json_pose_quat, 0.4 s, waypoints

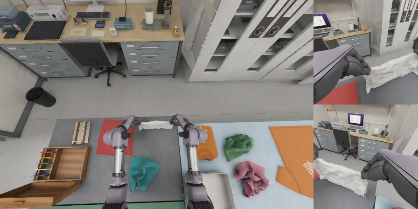R 445 -110 977, 8 51 -86, 99 3 11, 0, tips 15 42 126, 21 51 126, 5 52 126, -12 43 56, -28 40 51. L 447 110 975, 6 -51 -86, -99 5 -10, 0, tips 13 -41 126, 20 -48 125, 5 -50 126, -12 -43 56, -28 -40 51. Base. Camera 220 -2 1777, 41 -1 -91, -3 -100 0
{"right": {"position": [0.445, -0.110, 0.977], "rotation": [0.153, -0.660, -0.702, -0.222], "gripper": 0.000, "thumb": [0.015, 0.042, 0.126], "index": [0.021, 0.051, 0.126], "middle": [0.005, 0.052, 0.126], "ring": [-0.012, 0.043, 0.056], "little": [-0.028, 0.040, 0.051]}, "left": {"position": [0.447, 0.110, 0.975], "rotation": [0.157, 0.654, -0.707, 0.217], "gripper": 0.000, "thumb": [0.013, -0.041, 0.126], "index": [0.020, -0.048, 0.125], "middle": [0.005, -0.050, 0.126], "ring": [-0.012, -0.043, 0.056], "little": [-0.028, -0.040, 0.051]}, "base": [0.000, 0.000, 0.000]}

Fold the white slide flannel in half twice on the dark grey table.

{"right": {"position": [0.455, -0.110, 0.977], "thumb": [0.017, 0.058, 0.120], "index": [0.021, 0.044, 0.123], "middle": [0.005, 0.046, 0.123], "ring": [-0.012, 0.042, 0.056], "little": [-0.027, 0.039, 0.051]}, "left": {"position": [0.456, 0.110, 0.974], "thumb": [0.017, -0.060, 0.120], "index": [0.020, -0.042, 0.122], "middle": [0.005, -0.043, 0.123], "little": [-0.027, -0.040, 0.051]}}
